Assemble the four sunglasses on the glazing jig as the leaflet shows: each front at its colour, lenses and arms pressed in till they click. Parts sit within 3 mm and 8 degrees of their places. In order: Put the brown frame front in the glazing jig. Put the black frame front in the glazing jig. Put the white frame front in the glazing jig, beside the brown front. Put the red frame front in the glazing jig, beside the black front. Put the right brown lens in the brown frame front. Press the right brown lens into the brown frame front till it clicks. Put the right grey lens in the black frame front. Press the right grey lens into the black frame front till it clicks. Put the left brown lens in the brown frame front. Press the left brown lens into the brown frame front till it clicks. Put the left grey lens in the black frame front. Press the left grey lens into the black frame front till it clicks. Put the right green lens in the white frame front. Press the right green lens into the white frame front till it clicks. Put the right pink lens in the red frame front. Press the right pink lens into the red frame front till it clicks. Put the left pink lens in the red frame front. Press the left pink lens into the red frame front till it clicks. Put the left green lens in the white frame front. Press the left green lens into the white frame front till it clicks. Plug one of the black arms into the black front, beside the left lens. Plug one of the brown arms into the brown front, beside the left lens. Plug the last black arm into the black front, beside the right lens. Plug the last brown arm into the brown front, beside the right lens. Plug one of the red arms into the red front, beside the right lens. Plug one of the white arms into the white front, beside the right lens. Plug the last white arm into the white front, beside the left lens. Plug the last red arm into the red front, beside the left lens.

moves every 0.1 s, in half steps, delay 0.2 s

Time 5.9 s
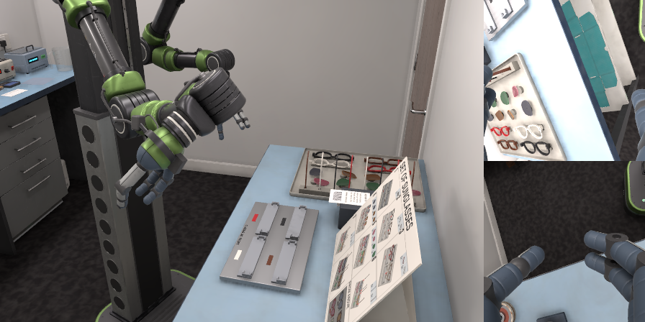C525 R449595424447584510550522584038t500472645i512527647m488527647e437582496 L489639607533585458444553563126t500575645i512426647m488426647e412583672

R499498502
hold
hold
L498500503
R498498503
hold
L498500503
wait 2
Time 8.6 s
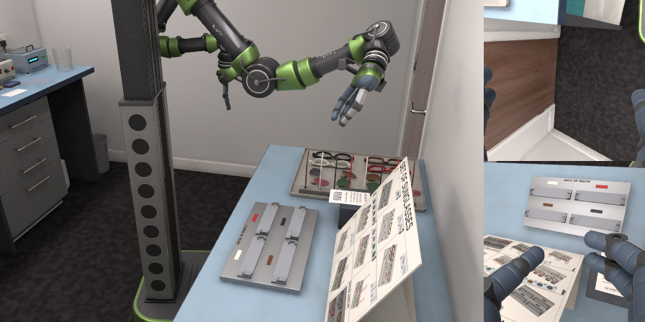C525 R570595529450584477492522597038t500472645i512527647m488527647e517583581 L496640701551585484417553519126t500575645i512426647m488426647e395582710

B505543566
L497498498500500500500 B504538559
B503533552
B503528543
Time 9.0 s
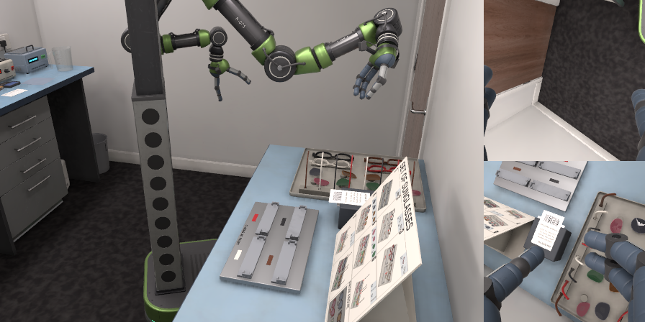C525 R592595577456584467473522594038t500472645i512527647m488527647e531583617 L486639731553584495415553502126t500575645i512426647m488426647e385582719

B503522533
B502515523
B501508513
hold
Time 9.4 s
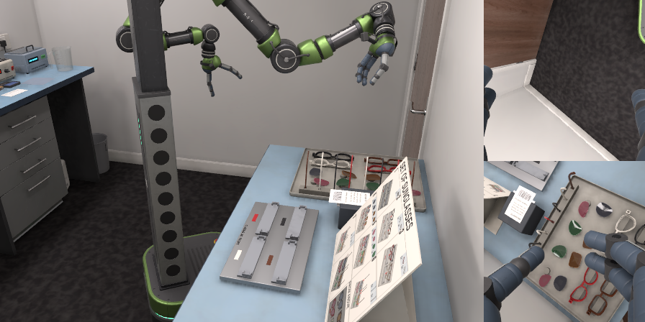C525 R599595604460584463463523590038t500472645i512527647m488527647e535582637 L478639745554584500416553493126t500575645i512426647m488426647e379582723

hold
hold
hold
hold
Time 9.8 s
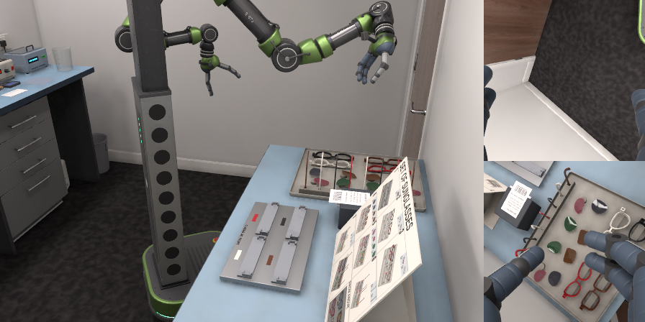C525 R600595604460584463463522590038t500472645i512527647m488527647e535582638 L477639745553585501416553492126t500575645i512426647m488426647e379582723

hold
R498500503 L498502503
R497510500e500510500 L497510500e500512500
R497524498e500524500 L498524499e500526500
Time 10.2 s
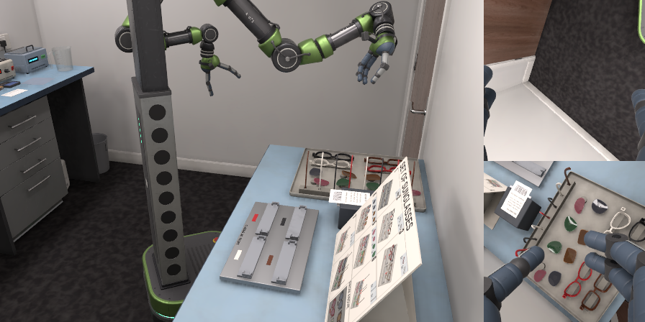C525 R600595605460584463463522590038t500472645i512527647m488527647e535582638 L477639746553585501416553492126t500575645i512426647m488426647e379582723

R497540498e500540500 L498540499e500542500
R498554499e500552500 L498556499e500550500
R497564500e497558500 L497566500e500556500
R496562502e497558500 L497564500e500558500
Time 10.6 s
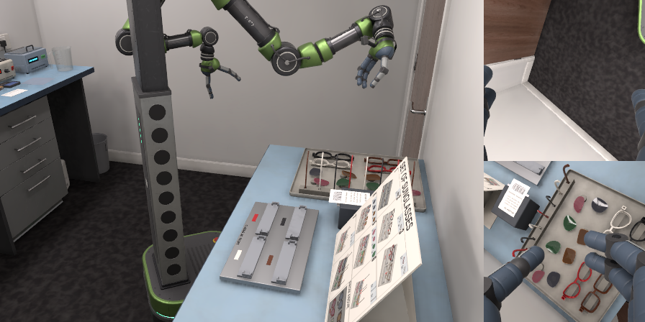C525 R600601604460584463463522590038t500472645i512527647m488527647e535588638 L477645745553584501416553492126t500575645i512426647m488426647e379587723

R496558502e500558500 L497560500e500556500
R497554500e500556500 L497556500e500556500
R497554500e500556500 L497556500e500556500
R497554500e500556500 L497556500e500556500
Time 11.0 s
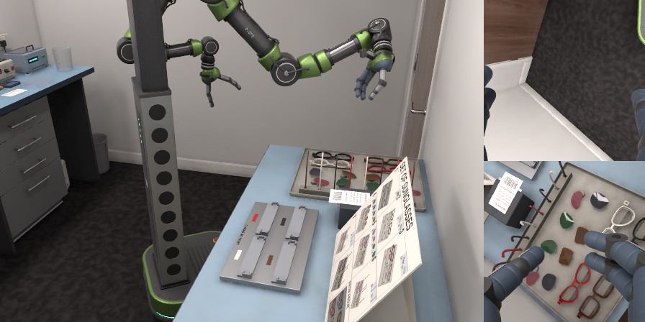C525 R600611605460584463463522590038t500472645i512527647m488527647e535597638 L477655745553584501416553492126t500575645i512426647m488426647e379596723

R497554500e500556500 L497554500e500556500
R497556500e500556500 L497556500e500556500
R497552500e502554501 L497552500e502556501
R497552500e500554500 L497554500e502556501
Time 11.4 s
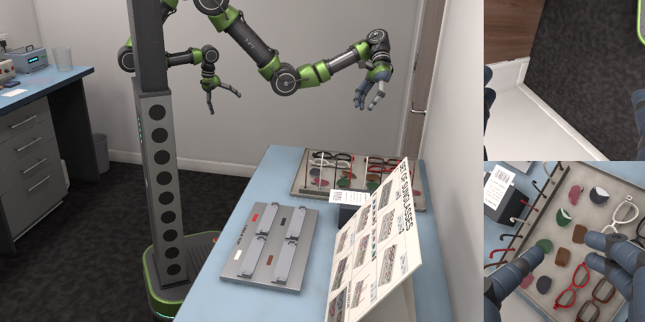C525 R600620605460584463463522590038t500472645i512527647m488527647e535606638 L477664745553585501416553492126t500575645i512426647m488426647e379605723

R497550500e503554500 L497552500e502556501
R497550500e503554500 L498550499e502558501
R498542499e504552501 L500542500e502558501
R498528499e504538501 L500530500e502544501
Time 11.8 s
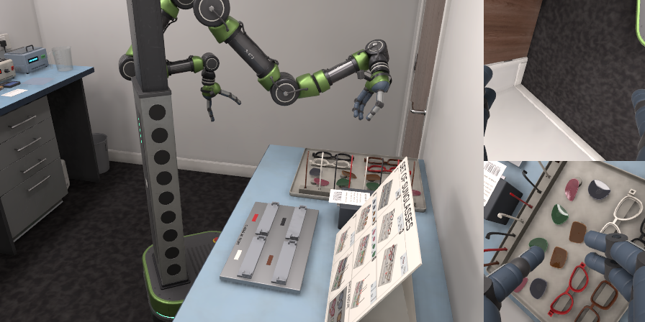C525 R600629605460584463463522590038t500472645i512527647m488527647e535615638 L477673745553585501416553492126t500575645i512426647m488426647e379614723

hold
R497504500 L497506500
hold
hold
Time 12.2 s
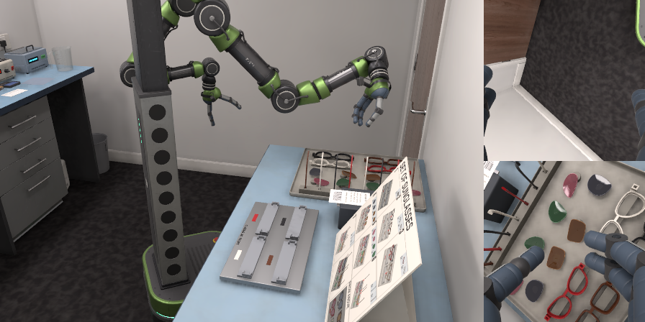C525 R600632605460584463463522590038t500472645i512527647m488527647e535620638 L477676745553585501416553492126t500575645i512426647m488426647e379620723

R505506504504506495500
R515516509509514489500
R537534518516526479500
R556552528522538471500
R574572539524546463500
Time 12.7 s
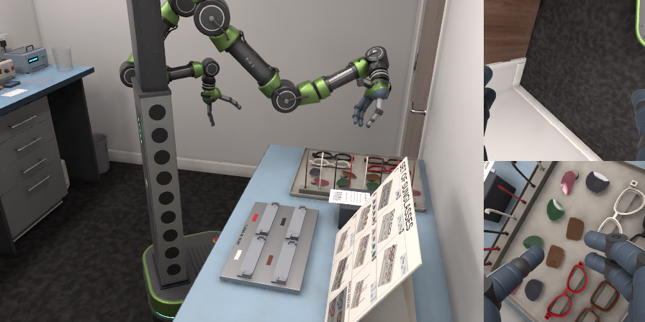C525 R602634605461586467467521592038t500472645i512527647m488527647e537618637 L477676745553585501416553492126t500575645i512426647m488426647e379620723

R584586545526552457500
R587596547522554451500
R587600547521554450500
R574602542515550454500
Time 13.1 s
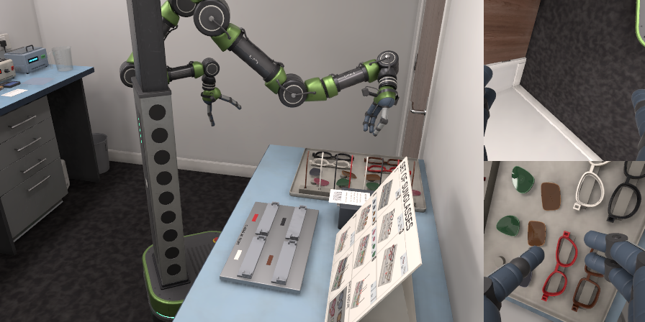C525 R614646612473595487495512599038t500472645i512527647m488527647e544611636 L477676745553585501416553492126t500575645i512426647m488426647e379620723

R559596535512542459500
R537580524508528470500
R517560513
R505536506
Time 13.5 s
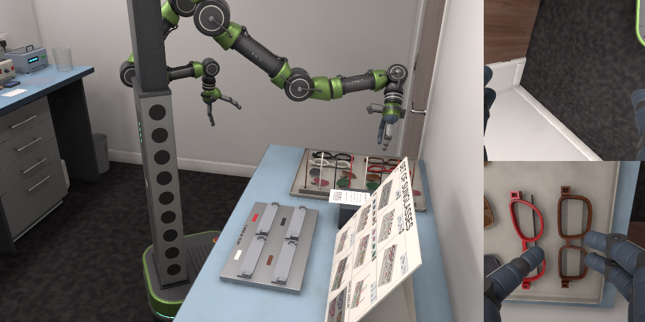C525 R626662618495600499523503597038t500472645i512527647m488527647e547608636 L477676745553585501416553492126t500575645i512426647m488426647e379619723

hold
hold
hold
hold
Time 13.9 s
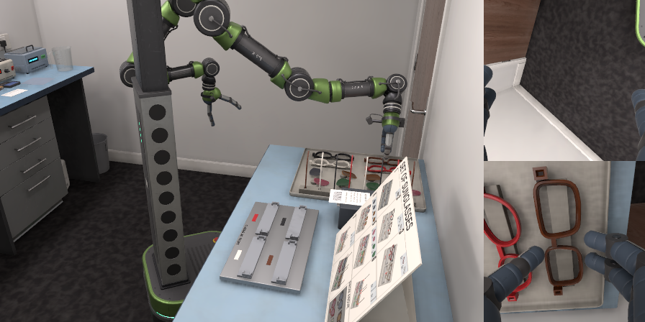C525 R628668620500600500527500596038t500472645i512527647m488527647e547608636 L477676745553585501416553492126t500575645i512426647m488426647e379619723

hold
R498506499
R498516499
R500524500
R500528500
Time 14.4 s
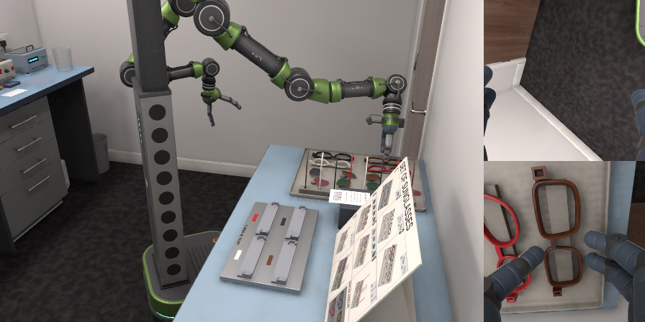C525 R628669620500600500527500596038t500472645i512527647m488527647e547608636 L477676745553585501416553492126t500575645i512426647m488426647e379619723

R500526500
R500522500
hold
hold
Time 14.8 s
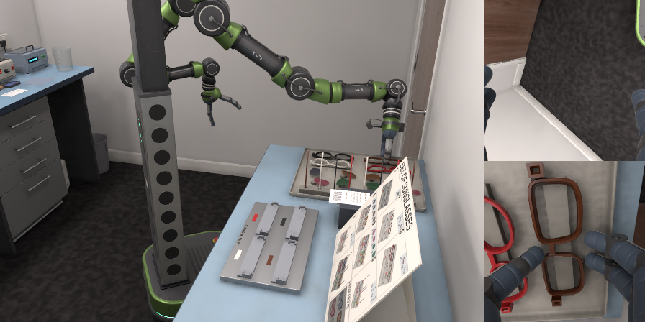C525 R629674620500600500527500596038t500472645i512527647m488527647e548606636 L477676745553585501416553492126t500575645i512426647m488426647e379619723

R497500500
hold
hold
Rt500505500i500495500m500495500
hold
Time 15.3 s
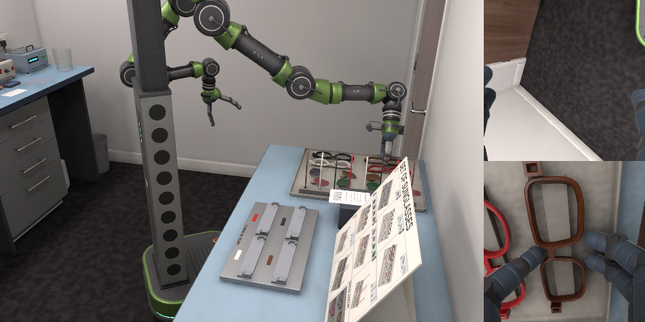C525 R629675620500600500527500596038t500472645i512527647m488527647e548606636 L477676745553585501416553492126t500575645i512426647m488426647e379619723

Rt500505500i500495500m500495500
Rt500501500i500499500m500499500
Rt500503499i500498499m500498499
Rt500506498i500496499m500496499
R497496500
R497492500i500496499m500496499
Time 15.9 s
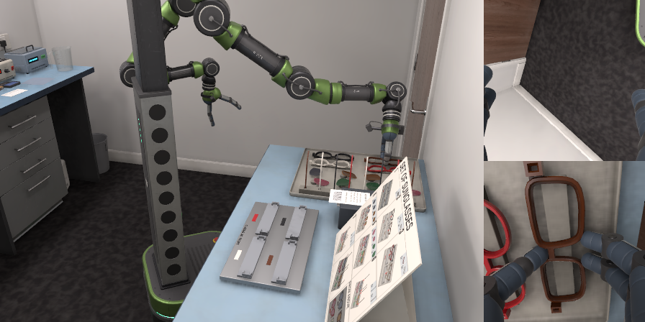C525 R629675620500600500527500596030t500476646i512523647m488523647e548606636 L477677745553585501416553492126t500575645i512426647m488426647e379619723

R497482500
R497468500
R497466500
hold
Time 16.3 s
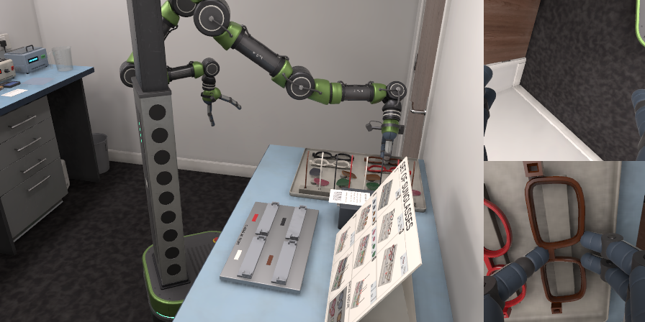C525 R629674620500600500527500596029t500477645i512523646m488523646e547607636 L477677745553585501416553492126t500575645i512426647m488426647e379619723

hold
hold
hold
R495484496501504496500
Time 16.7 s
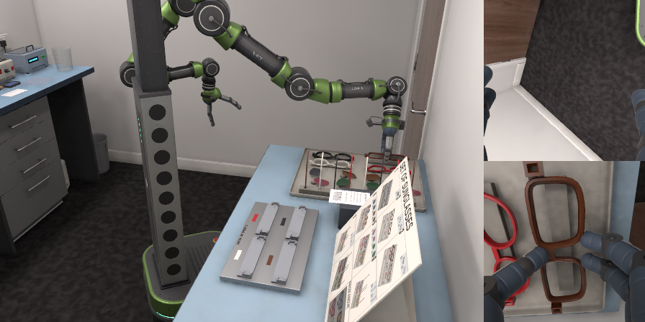C525 R629670619500600500527500596029t500477645i512523646m488523646e547607636 L477677745553585501416553492126t500575645i512426647m488426647e379619723

R490468493501510488500
R482454481505524471500
R470446470507538455500
R456438456510550442500
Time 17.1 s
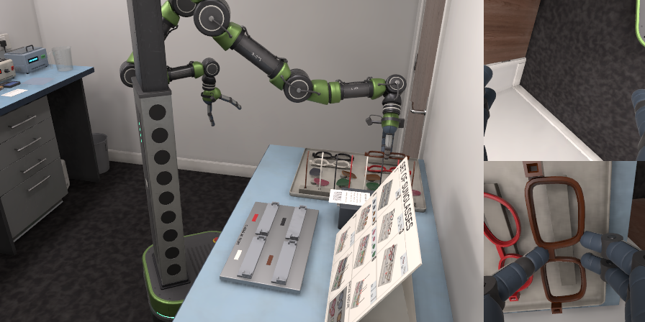C525 R628667618506600501531497595029t500477645i512523646m488523646e544611635 L477677745553585501416553492126t500575645i512426647m488426647e379619723

R446432443512558436500
R437428434512562431500
R432428428515564431500
R429430422515566431500
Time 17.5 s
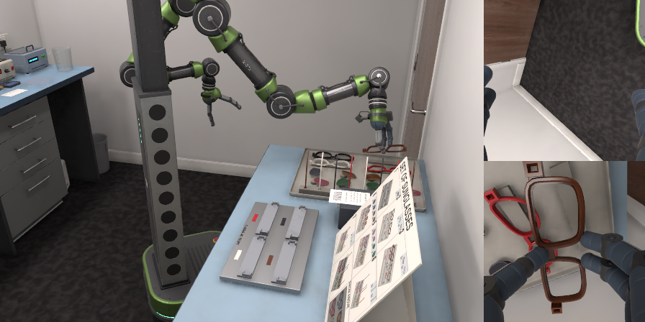C525 R622656610539592499554478581029t500477645i512523646m488523646e527626631 L477676745553585501416553492126t500575645i512426647m488426647e379619723

R427432418517568432500
R425436414518568433500
R421440412520568435500
R420444411522568436500
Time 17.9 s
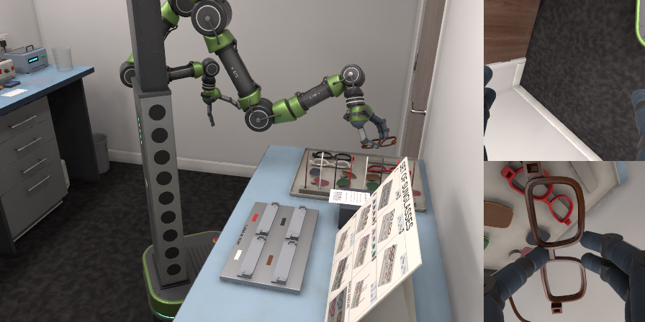C525 R611645597568572487565448555029t500477645i512523646m488523646e509635629 L477677745553585501416553492126t500575645i512426647m488426647e379620723

R420448408523568437500
R418454404525570438500
R417458401526570440500
R417464398526572440500
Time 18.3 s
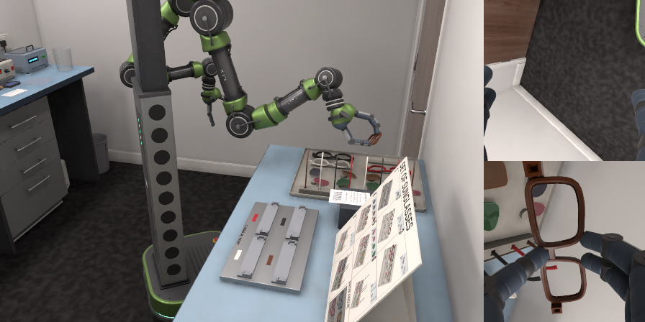C525 R599636582581548465557421523029t500477645i512523646m488523646e494640628 L477676745553585501416553492126t500575645i512426647m488426647e379620723

R415468397528572441500
R413474393531572443500
R412478392533572444500
R411486389536572447500
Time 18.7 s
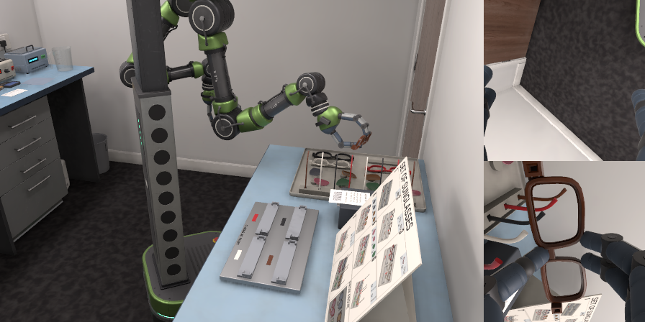C525 R586630564574530440531405491029t500477645i512523646m488523646e484642630 L477676745553584501416553492126t500575645i512426647m488426647e379620723

R413492387539572449500
R413500387542572452500
R413506387544572453500
R414512389545572454500
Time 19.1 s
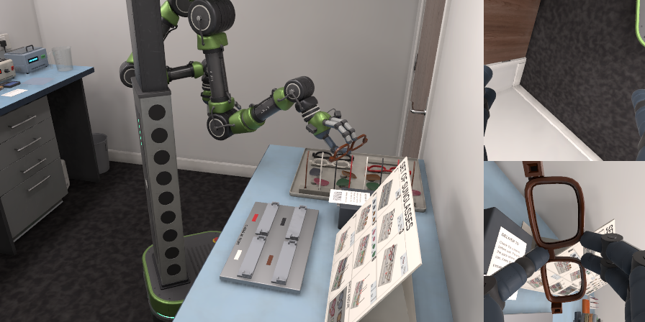C525 R572629546554526420494406465029t500477645i512523646m488523646e482642629 L477676745553584501416553492126t500575645i512426647m488426647e379620723

R415516387548570454500
R417522388551570456500
R419528389553570460500
R419534392555568461500
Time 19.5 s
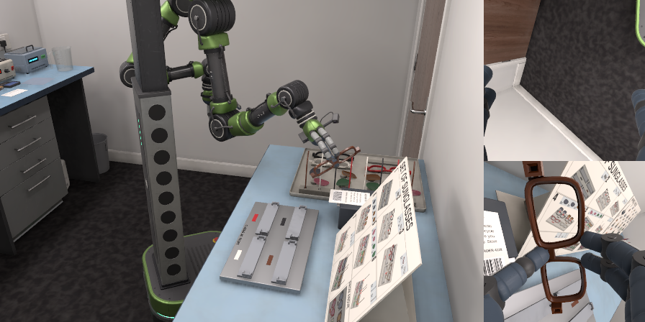C525 R557632527528539412455424452029t500477645i512523646m488523646e485641623 L477676745553584501416553492126t500575645i512426647m488426647e379620723

R421538393556568463500
R422544397558568464500
R426548400560568465500
R428552404561568466500
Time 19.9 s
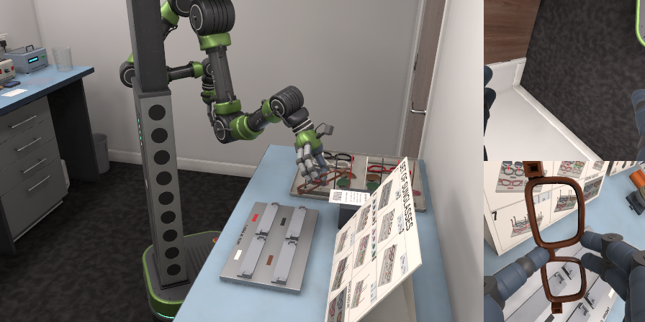C525 R544638510507562421424452456029t500477645i512523646m488523646e489638610 L477676745553584501416553492126t500575645i512426647m488426647e379620723

R429556405561566466500
R433560410562566469500
R435562414562566469500
R440564421563566470500
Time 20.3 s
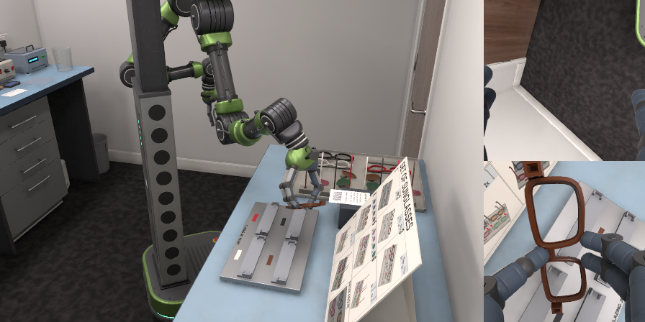C525 R533648495495585447405480477029t500477645i512523646m488523646e490631594 L477676745554584501416553492126t500575645i512426647m488426647e379620723

R442566428562566472500
R452562438560562475500
R461558450553556477500
R474550468539540485500
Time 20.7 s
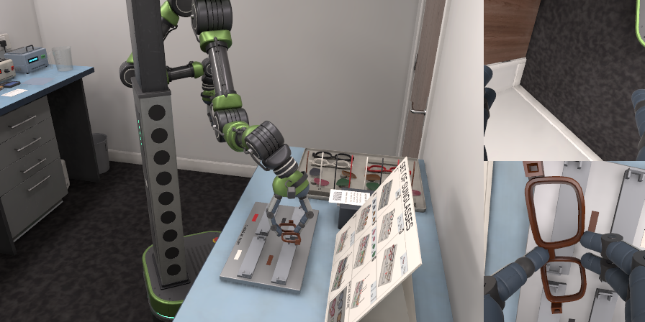C525 R524660483496598482400498509029t500477645i512523646m488523646e488621577 L477676745554584501416553492126t500575645i512426647m488426647e379620723

R485542483523524490500
R492528494511512496500
R497514500
R499504502
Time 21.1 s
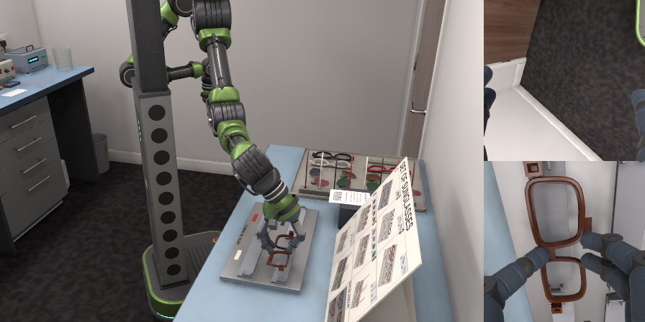C525 R521667479502600500404501527029t500477645i512523646m488523646e487614569 L477676745554584501416553492126t500575645i512426647m488426647e379620723

hold
hold
hold
hold
R502498504
